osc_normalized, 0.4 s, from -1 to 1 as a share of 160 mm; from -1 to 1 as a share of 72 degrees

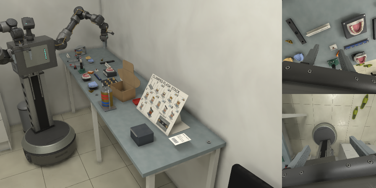R 342 -181 350, 0 0 -100, 0 -100 0, 110. L 224 665 251, 0 0 -100, 64 -77 0, 55. Base. Camera 2370 -774 1039, -66 59 -46, 67 74 -1

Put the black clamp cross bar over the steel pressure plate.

[0.000, 0.000, 0.000, 0.000, 0.000, 0.000, -1.00, -0.049, 0.032, -0.039, 0.000, 0.000, 0.021, 0.00, 0.000, 0.000, -0.001]
